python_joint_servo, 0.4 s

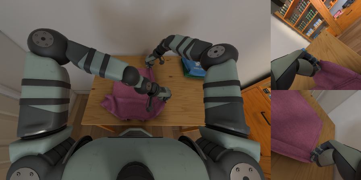R joints 110 14 44 61 28 -39 -95, 619 -113 48, 0 -20 -98, 31 93 -19, 0, tips 14 36 103, 19 46 105, 4 45 104, -10 41 102. L joints 117 7 71 121 26 11 -52, 320 -153 105, 0 -16 -99, -22 96 -16, 0, tips 14 -37 102, 17 -48 105, 3 -45 104, -11 -42 103. Torso joints 646. Base. Head 0 60. Camera 122 -1 562, 49 0 -87, 0 -100 0
right.servo_j([1.920, 0.250, 0.767, 1.069, 0.496, -0.680, -1.652])
right.gripper.move(0.000)
right.move_thumb(0.014, 0.036, 0.103)
right.move_index(0.019, 0.046, 0.105)
right.move_middle(0.004, 0.045, 0.104)
right.move_ring(-0.010, 0.041, 0.102)
left.servo_j([2.048, 0.129, 1.247, 2.110, 0.446, 0.192, -0.913])
left.gripper.move(0.000)
left.move_thumb(0.014, -0.037, 0.102)
left.move_index(0.017, -0.048, 0.105)
left.move_middle(0.003, -0.045, 0.104)
left.move_ring(-0.011, -0.042, 0.103)
torso.move(0.646)
base.move(0.000, 0.000, 0.000)
head.move(0.001, 1.049)

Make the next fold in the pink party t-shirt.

right.servo_j([1.935, 0.116, 0.712, 0.997, 0.555, -0.721, -1.642])
right.move_thumb(0.015, 0.049, 0.097)
right.move_index(0.017, 0.034, 0.100)
right.move_middle(0.004, 0.042, 0.103)
right.move_ring(-0.010, 0.042, 0.102)
left.servo_j([2.025, 0.393, 1.224, 2.258, 0.362, 0.134, -1.122])
left.move_thumb(0.015, -0.050, 0.096)
left.move_index(0.017, -0.037, 0.101)
left.move_middle(0.004, -0.042, 0.103)
left.move_ring(-0.011, -0.043, 0.103)
torso.move(0.647)
